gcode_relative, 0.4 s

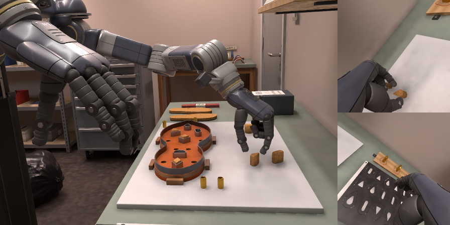R 418 -443 215, 0 0 -100, 100 0 0, 96, tips 15 -12 123, 21 106 124, 4 106 125, -13 107 122, -28 104 102. L 632 -45 57, 0 0 -100, -95 32 0, 14, tips 15 -26 125, 15 -67 126, 6 -43 74, -10 -40 66, -21 -39 59. Base. Camera 593 -780 331, -20 95 -24, 98 20 -6

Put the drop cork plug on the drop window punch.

T2 G91 G1 X-0.2 Y-0.2 Z-2.5 A0.1 B0.2 C0.0 S13.9
